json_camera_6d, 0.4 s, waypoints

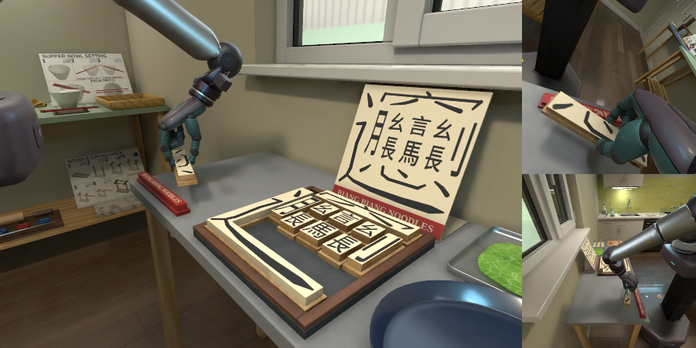R -178 -32 703, 1 94 34, -95 12 -30, 15, tips 15 26 125, 15 67 126, 7 45 63, -10 41 57, -22 41 51. Base. Camera 288, -1 -94 -35
{"arm": {"position": [-0.178, -0.032, 0.703], "rotation": [0.321, 0.322, -0.891, -0.947, 0.123, -0.297], "gripper": 0.015, "thumb": [0.015, 0.026, 0.125], "index": [0.015, 0.067, 0.126], "middle": [0.007, 0.045, 0.063], "ring": [-0.010, 0.041, 0.057], "little": [-0.022, 0.041, 0.051]}, "base": [0.000, 0.000, 0.000]}

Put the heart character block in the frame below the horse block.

{"arm": {"position": [-0.122, -0.020, 0.633], "rotation": [-0.382, 0.322, -0.866, -0.924, -0.124, 0.361], "gripper": 0.000, "thumb": [0.017, 0.043, 0.120], "index": [0.018, 0.048, 0.121], "middle": [0.007, 0.045, 0.063], "ring": [-0.010, 0.043, 0.056], "little": [-0.021, 0.041, 0.051]}, "base": [0.000, 0.001, 0.001]}
